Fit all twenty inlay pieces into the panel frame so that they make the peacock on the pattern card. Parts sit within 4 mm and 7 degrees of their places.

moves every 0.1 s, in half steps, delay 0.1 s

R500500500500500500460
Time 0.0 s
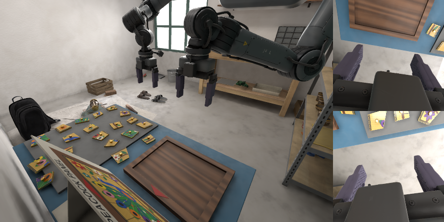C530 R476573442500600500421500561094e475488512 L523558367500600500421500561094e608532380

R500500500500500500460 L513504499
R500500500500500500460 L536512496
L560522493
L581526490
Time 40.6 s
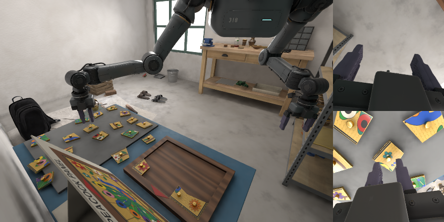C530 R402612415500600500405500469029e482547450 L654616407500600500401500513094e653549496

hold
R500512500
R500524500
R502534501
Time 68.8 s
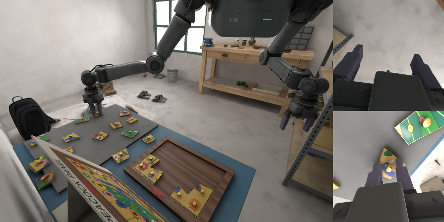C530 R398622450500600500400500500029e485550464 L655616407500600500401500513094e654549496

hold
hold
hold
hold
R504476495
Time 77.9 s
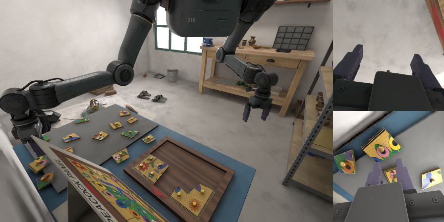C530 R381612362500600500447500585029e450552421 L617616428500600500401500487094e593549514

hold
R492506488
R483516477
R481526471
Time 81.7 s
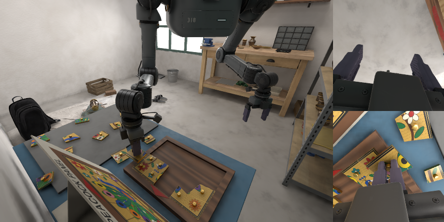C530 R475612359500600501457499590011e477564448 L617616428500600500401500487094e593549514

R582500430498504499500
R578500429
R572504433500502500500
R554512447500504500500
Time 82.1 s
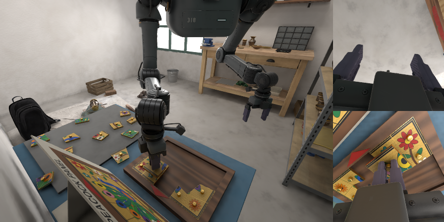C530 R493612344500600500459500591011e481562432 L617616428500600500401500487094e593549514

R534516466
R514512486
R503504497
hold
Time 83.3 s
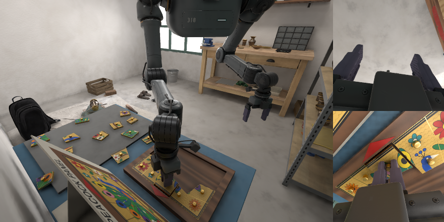C530 R502620335500600500461500592011e488560424 L617616428500600500401500487094e593549514

hold
hold
hold
hold
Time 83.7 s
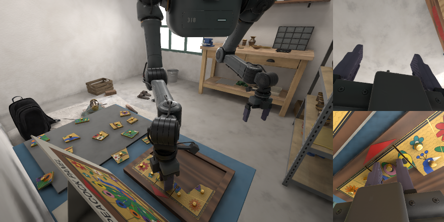C530 R501621335501600500461500592029e488559423 L617616428500600500401500487094e593549514

hold
hold
R499486502500500500503
R497470503
R483462517499492502500
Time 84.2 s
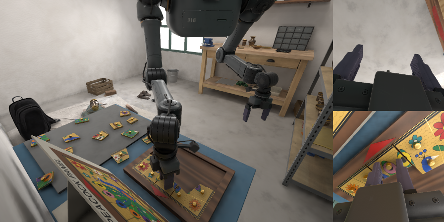C530 R501619335501600500461500592029e488559424 L617616428500600500401500487094e593549514

R468462535500482500500
R457474548500472500500
R448484553500466500500
R446492554502464501500
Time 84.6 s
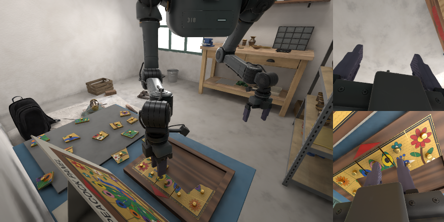C530 R493612343500600499446501584032e483562431 L617617428500600500401500487094e592549514

R444498552502464501500
R443502549500466500500
R441502550500466500500
R439500548502464501500
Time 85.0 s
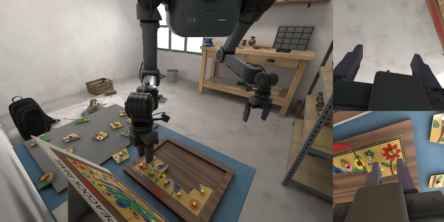C530 R481611355501600499426501567032e480564444 L617616428500600500401500487094e592549514

R436500545502464501500
R436500540500464500500
R434502539500464500500
R432500534500466500500
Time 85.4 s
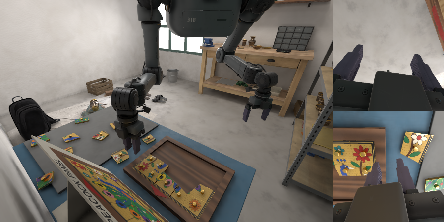C530 R467611365501600500410501543032e482564453 L617616428500600500401500487094e592549514

R429500529500466500500
R428500520499464502500
R425500513501464503500
R423500506502466501500
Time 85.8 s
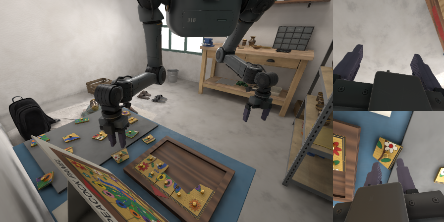C530 R451611371500600500401501517032e486564455 L617616428500600500401500487094e593549514

R423498495500466500500
R426500485500464500500
R427500477499464502500
R429498467499466502500
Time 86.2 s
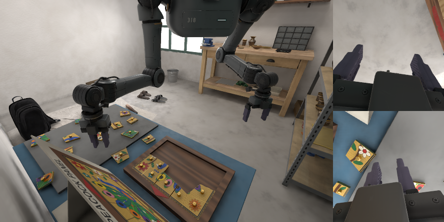C530 R434611369501600500401501490032e483564446 L617616428500600500401500487094e592549514

R431498462499466502500
R435498457500464500500
R438500454500464500500
R441500452499464502500
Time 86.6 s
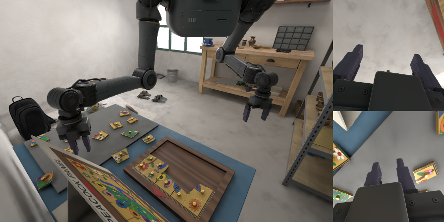C530 R419611361501600500407501463032e474562434 L617616428500600500401500487094e592549514

R442498451499466502500
R442498449500466500500
R445500447498464499500
R451500454497464501500
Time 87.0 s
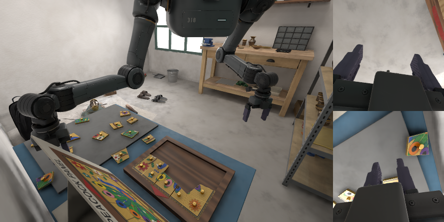C530 R406611350500600501421501439032e461556422 L617616428500600500401500487094e592549514

R459500461499466502500
R470504472500472500500
R480506480498478499500
R490506492498488499500
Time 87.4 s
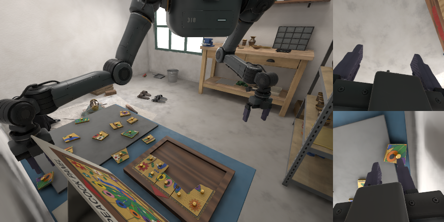C530 R397612342500600500438500422032e450548414 L617616428500600500401500487094e592549514

R498502499
hold
hold
R495510492
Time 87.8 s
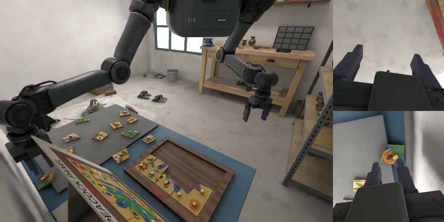C530 R397612341501600500440500420032e448547413 L617616428500600500401500487094e593549514

R491520484
R493530489
R498536495
R500532500499500502500
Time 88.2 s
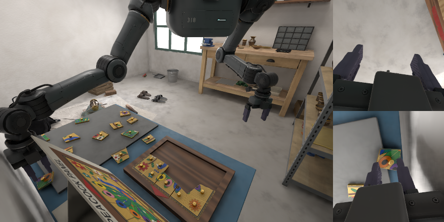C530 R395617339501600500440500420032e445544411 L617616428500600500401500487094e593549514

R500522500
R499512502
R500504500
hold
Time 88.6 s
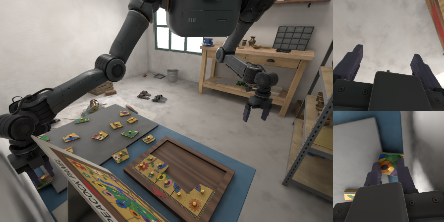C530 R395622339500600500440500420032e444544411 L617616428500600500401500487094e593549514

R500500500500500500468
hold
hold
hold
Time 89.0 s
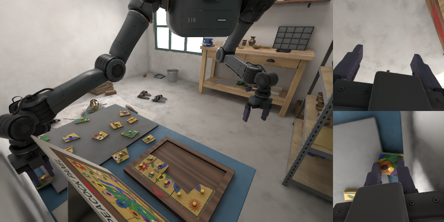C530 R395622339500600500440500420026e444544411 L617616428500600500401500487094e593549514

hold
hold
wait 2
R502488501
R504474501
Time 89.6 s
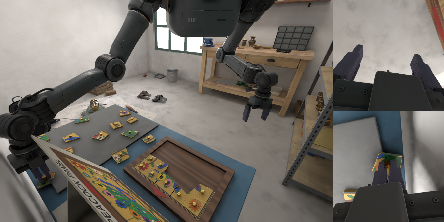C530 R395621339500600500440500420011e444544411 L617616428500600500401500487094e593549514

R512466509500508500500
R523464519500520500500
R534472534503528499500
R543482544503534499500
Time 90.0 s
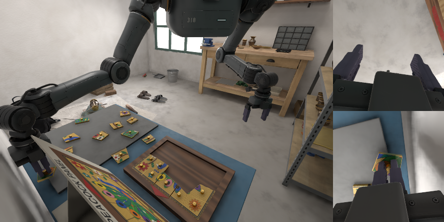C530 R398614341499600499434499424011e449548414 L617616428500600500401500487094e593549514

R547490545500536500500
R549496546500536500500
R551500547501538498500
R550500544501536498500
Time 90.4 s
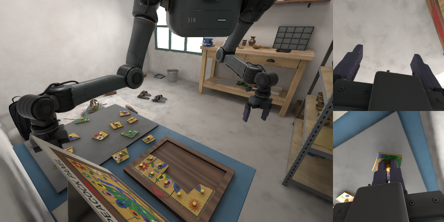C530 R408612351500600499417499445011e462557423 L617616428500600500401500487094e593549514

R550500542502536501500
R551500540502536501500
R554502539500536500500
R556502538500536500500
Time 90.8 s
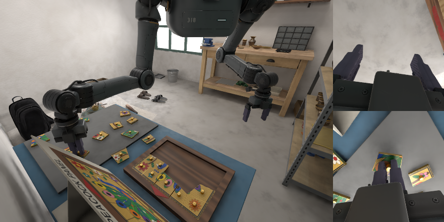C530 R420611360499600500405499470011e473562433 L617616428500600500401500487094e593549514

R558500532501536498500
R558500528501536498500
R560500522500536500500
R563500519500536500500
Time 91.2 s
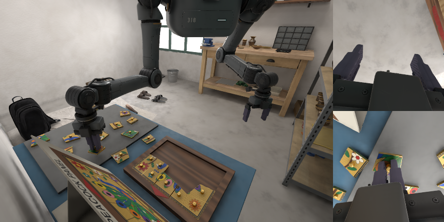C530 R433612368500600500400500498011e481564444 L617616428500600500401500487094e593549514

R565500514500536500500
R566502507500536500500
R565500498501536498500
R565500492501536498500
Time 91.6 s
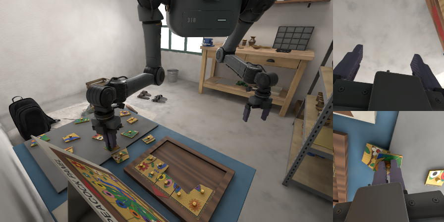C530 R447612371499600500404499526011e484564454 L617616428500600500401500487094e593549514

R565500486500536500500
R565500481500536500500
R562500478500536500500
R561500474500536500500
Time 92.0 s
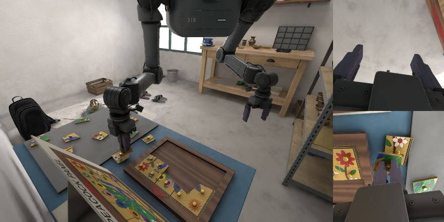C530 R462612368499600500415499552011e482564456 L617616428500600500401500487094e593549514

R559498473500536500500
R560498471499536497500
R559500469498536499500
R559500469500536500500
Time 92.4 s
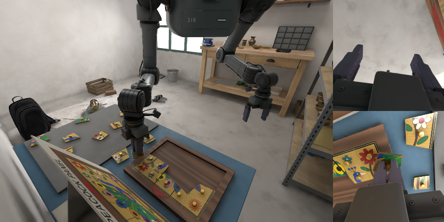C530 R475612362500600500433500574011e479564452 L617616428500600500401500487094e593549514

R558498466500536500500
R558500466500536500500
R559500469500534500500
R559498469498536499500
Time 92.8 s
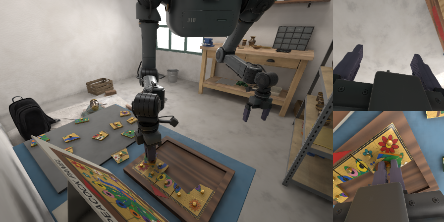C530 R488612354499600500456499590011e478564443 L617616428500600500401500487094e593549514

R558498466498536499500
R558500466500536500500
R558500466500536500500
R558500466500536500500
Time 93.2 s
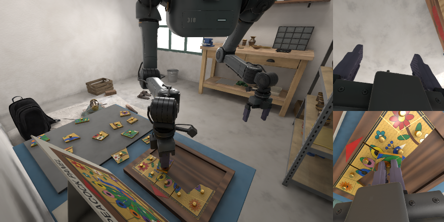C530 R501612347499600500483500599011e481562433 L617616428500600500401500487094e593549514

R557502468498536499500
R554502469498534499500
R548504473501534498500
R538508478500536500500
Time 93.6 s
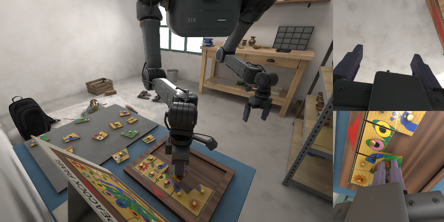C530 R514612339500600500511500599011e488559423 L617616428500600500401500487094e593549514

R527512484500530500500
R516514491500522500500
R506508496500512500500
hold
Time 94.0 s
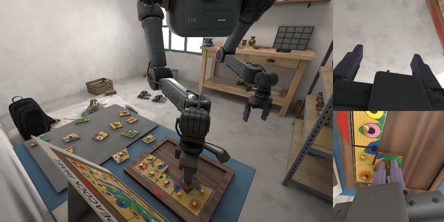C530 R520615336500600501533500594011e494557418 L617616428500600500401500487094e593549514

hold
hold
R500504500503496499500
R498508499505492498500
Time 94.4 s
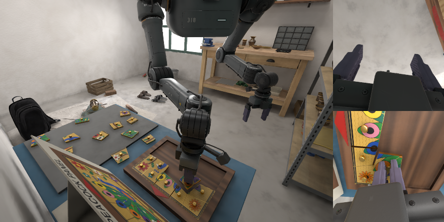C530 R520615335500600501534499594011e494557418 L617616428500600500401500487094e593549514

R498508499503492497500
R498508499
R499514502
R500518500
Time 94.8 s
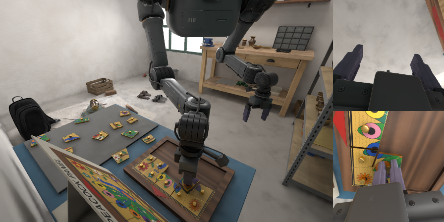C530 R520618335501600503530497595011e496556418 L617616428500600500401500487094e593549514

R501516496
R500512494500500500519
hold
hold
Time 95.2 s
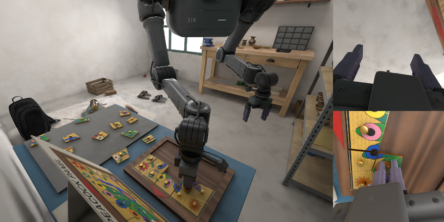C530 R520621335501600503530497595011e498556417 L617616428500600500401500487094e593549514

hold
R500502500
hold
R500500500
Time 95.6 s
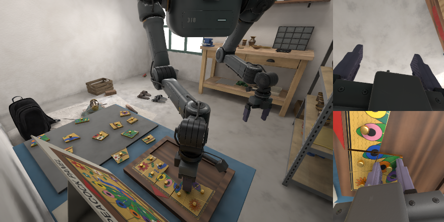C530 R520621335501600503530497595030e498556417 L617616428500600500401500487094e593549514

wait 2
R495476502
R486454510
R457454529500504500500
R431466549500510500500
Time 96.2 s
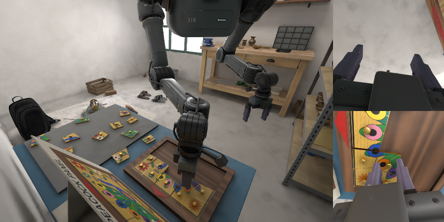C530 R518616336501600503530497595030e494557418 L617616428500600500401500487094e593549514

R418482561500514500500
R413494562502516501500
R414500560502516501500
R414502560500516500500
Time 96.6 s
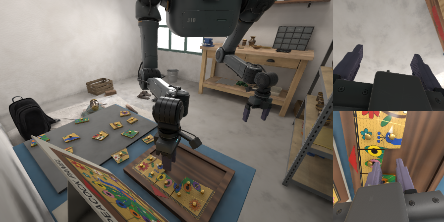C530 R502611348501600502539498592030e479561430 L617617428500600500401500487094e592549514

R411502561500516500500
R413502562502516501500e468504569
R414500560501516503500
R414500560499516502500
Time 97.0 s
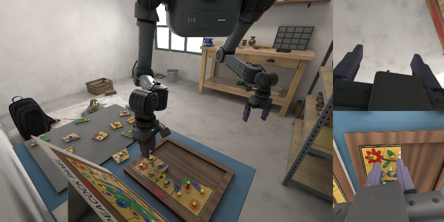C530 R482611361502600502550498586030e471563445 L617617428500600500401500487094e592549514

R414500560500516500500
R414502560500516500500
R414502560499516502500
R414500560501516503500
